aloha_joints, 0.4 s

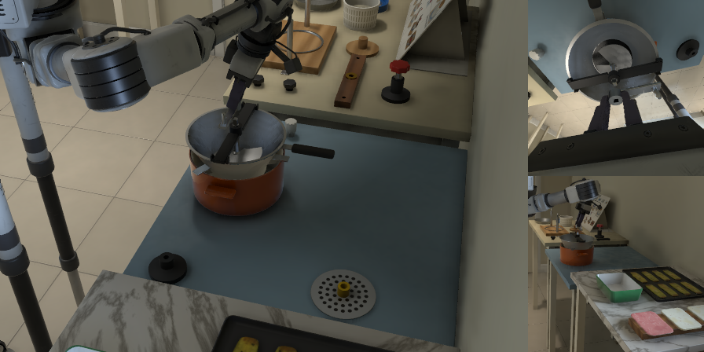R joints 69 109 -84 121 127 -91 73, 575 -15 228, -29 12 -95, -36 -93 -1, 23. Torso joints 636. Base. Camera 529 -1112 905, 7 78 -62, 100 -9 0
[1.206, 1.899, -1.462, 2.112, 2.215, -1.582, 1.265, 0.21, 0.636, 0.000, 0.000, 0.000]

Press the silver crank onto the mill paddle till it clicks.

[1.209, 1.894, -1.474, 2.123, 2.199, -1.571, 1.275, 0.00, 0.636, 0.000, 0.000, 0.000]
